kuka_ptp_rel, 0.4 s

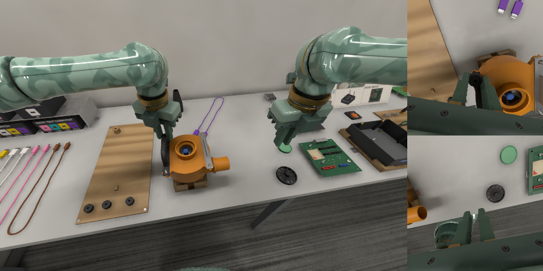R joints 122 49 -104 119 134 -104 91, 441 -210 981, 0 -2 -100, 17 -99 2, 14. L joints 106 32 -93 104 128 -107 88, 489 118 947, 0 0 -100, -31 -95 0, 23. Torso joints 258. Base. Head 0 48. Camera 179 0 1291, 67 0 -74, 0 -100 0

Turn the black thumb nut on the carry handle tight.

L: PTP_REL {A1 -0.08, A2 0.14, A3 0.11, A4 0.03, A5 -0.05, A6 -0.01, A7 -2.18}
L: GRIP(37.8)
